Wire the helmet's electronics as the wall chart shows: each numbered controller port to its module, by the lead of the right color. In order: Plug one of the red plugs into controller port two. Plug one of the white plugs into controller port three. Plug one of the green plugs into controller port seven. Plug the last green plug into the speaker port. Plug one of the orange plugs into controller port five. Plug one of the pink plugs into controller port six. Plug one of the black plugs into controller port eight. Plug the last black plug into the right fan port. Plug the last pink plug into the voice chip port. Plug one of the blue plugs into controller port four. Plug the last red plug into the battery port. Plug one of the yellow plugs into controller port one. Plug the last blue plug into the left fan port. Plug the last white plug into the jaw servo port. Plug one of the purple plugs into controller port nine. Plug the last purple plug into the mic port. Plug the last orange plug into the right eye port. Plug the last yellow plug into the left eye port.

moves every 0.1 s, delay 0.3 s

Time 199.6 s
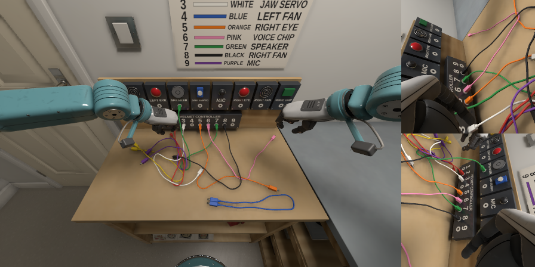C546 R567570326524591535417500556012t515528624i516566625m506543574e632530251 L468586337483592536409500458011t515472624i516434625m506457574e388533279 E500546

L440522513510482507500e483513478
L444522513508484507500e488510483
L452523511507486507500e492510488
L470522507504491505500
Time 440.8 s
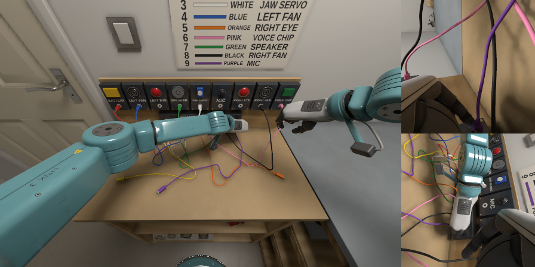C546 R568570326524590536418500557011t515528624i516565625m506543574e632527251 L538605364501566575400501500000t518464623i517443624m506465572e452557296 E500546

hold
hold
L499501501500495501500
L501501499500490501500
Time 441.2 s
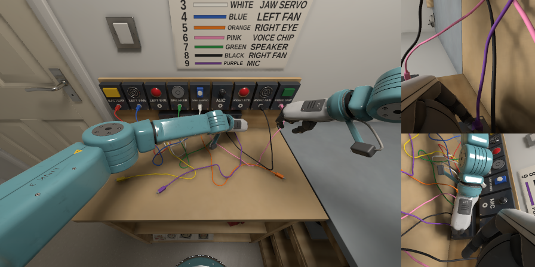C546 R568570326524590536418500557011t515528624i516565625m506543574e632527251 L538605365500566575400501500000t518464623i516443624m506465572e452557296 E500546

L501500499500492500500
hold
hold
Lt501486495i502514495
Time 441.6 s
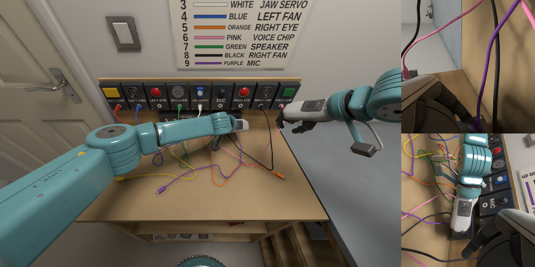C546 R568570326524590535418500557011t515528624i516565625m506543574e632527250 L538605364493566575400500491000t516464623i516443624m506465572e454559295 E500546

Lt500495499i500505499
Lt500501500i500499500
Lt500501500i500499500
Lt500502500i500499500
Lt500502500i500498500
Lt500503500i500497500
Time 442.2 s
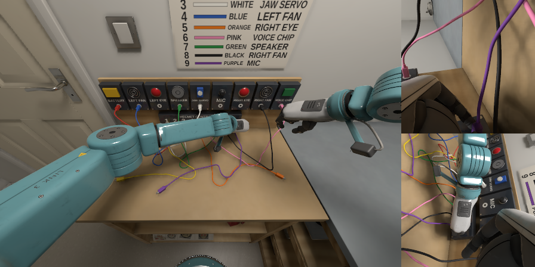C546 R568570326524590535417500557011t515528624i516565625m506543574e632527250 L538605364493566575400500491000t516466624i516440625m506465572e454559295 E500546

Li500497499
L500500499t500502500i500499500m500499500
Lt500502500i500499500m500497502
Lt500502500i499498501m500497501
Lm500495504
